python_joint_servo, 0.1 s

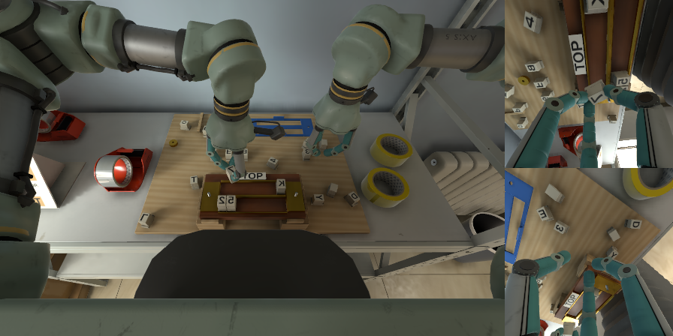R joints 105 41 -97 118 -113 105 43, 427 -170 1040, 0 0 -100, -100 0 0, 29, tips 0 -39 146, 12 7 146, -12 7 146. L joints 104 19 -95 116 -111 109 -94, 381 52 1037, -5 11 -99, -91 -42 -1, 18, tips 0 33 146, 8 -5 146, -9 -4 146. Torso joints 391. Base. Head 0 54. Camera 100 -1 1416, 58 0 -81, 0 -100 0
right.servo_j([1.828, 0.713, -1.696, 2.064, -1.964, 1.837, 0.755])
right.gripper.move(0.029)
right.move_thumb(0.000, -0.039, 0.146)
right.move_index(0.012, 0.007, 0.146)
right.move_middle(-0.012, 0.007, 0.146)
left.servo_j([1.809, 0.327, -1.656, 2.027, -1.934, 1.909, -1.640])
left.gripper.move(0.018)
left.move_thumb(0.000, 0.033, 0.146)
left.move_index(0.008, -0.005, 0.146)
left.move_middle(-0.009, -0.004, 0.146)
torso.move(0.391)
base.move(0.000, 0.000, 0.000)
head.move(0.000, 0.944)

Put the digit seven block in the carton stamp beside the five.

right.gripper.move(0.028)
right.move_index(0.013, 0.007, 0.147)
left.servo_j([1.834, 0.249, -1.637, 2.140, -1.910, 1.876, -1.795])
left.gripper.move(0.004)
left.move_thumb(0.000, 0.025, 0.144)
left.move_index(0.005, 0.000, 0.144)
left.move_middle(-0.006, 0.000, 0.144)
